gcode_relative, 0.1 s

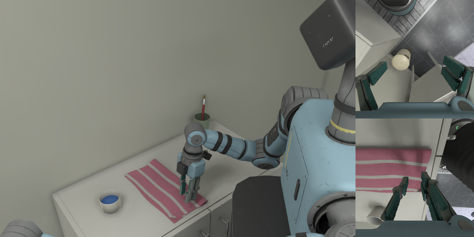R 337 -297 60, 10 9 -99, -74 68 -2, 30. L 552 212 191, 0 0 -100, 0 100 0, 120. Camera 246 520 871, 12 -84 -53, -99 -13 -2

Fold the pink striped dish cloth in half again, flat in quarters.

T1 G91 G1 X0.4 Y0.3 Z-6.1 A-1.0 B0.8 C0.0 S30.2
